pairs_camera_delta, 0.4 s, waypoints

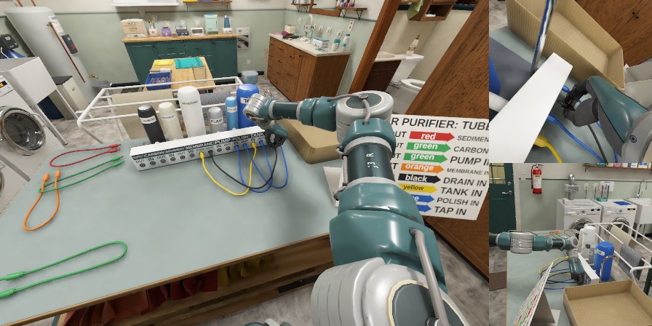R 123 -80 781, -6 69 72, 95 -19 26, 8, tips 15 35 124, 23 59 125, 7 58 125, -10 43 56, -22 42 51. Base. Head -36 43. Camera 1375, 0 -73 -68

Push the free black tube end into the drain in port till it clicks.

position x=-4 y=-10 z=+11 grip=-8 thumb thumb_x=+2 thumb_y=+19 thumb_z=-7 index index_x=-2 index_y=-9 index_z=-3 middle middle_x=-1 middle_y=-10 middle_z=-4 ring ring_x=+0 ring_y=+0 ring_z=+0 little little_x=+0 little_y=+0 little_z=+0 | base forward=+0 left=+0 turn_left=+0.0 | head pan=+0.1 tilt=+0.0
